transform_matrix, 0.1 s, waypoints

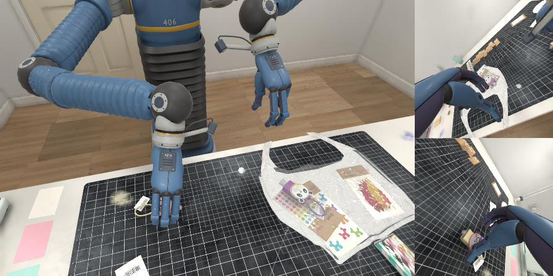R 936 -114 804, -8 -19 -98, 99 -17 -5, 79, tips 14 -6 142, 23 89 142, 6 88 142, -11 90 137. L 811 161 917, 0 0 -100, -99 -17 0, 60, tips 15 -3 143, 23 -78 142, 7 -79 142, -9 -32 70. Camera 1247 -87 1290, -70 16 -69, 23 97 -1
right matrix: 0.152 0.985 -0.080 0.936 0.968 -0.165 -0.190 -0.114 -0.200 -0.048 -0.979 0.804; gripper: 0.079; thumb: 0.014 -0.006 0.142; index: 0.023 0.089 0.142; middle: 0.006 0.088 0.142; ring: -0.011 0.090 0.137
left matrix: 0.172 -0.985 0.002 0.811 -0.985 -0.172 0.004 0.161 -0.003 -0.003 -1.000 0.917; gripper: 0.060; thumb: 0.015 -0.003 0.143; index: 0.023 -0.078 0.142; middle: 0.007 -0.079 0.142; ring: -0.009 -0.032 0.070

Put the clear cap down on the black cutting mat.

right matrix: 0.154 0.985 -0.075 0.926 0.970 -0.165 -0.178 -0.124 -0.187 -0.045 -0.981 0.841; gripper: 0.080; thumb: 0.015 -0.006 0.142; middle: 0.006 0.089 0.142
left matrix: 0.185 -0.983 -0.003 0.811 -0.983 -0.185 0.006 0.162 -0.006 0.001 -1.000 0.917; gripper: 0.061
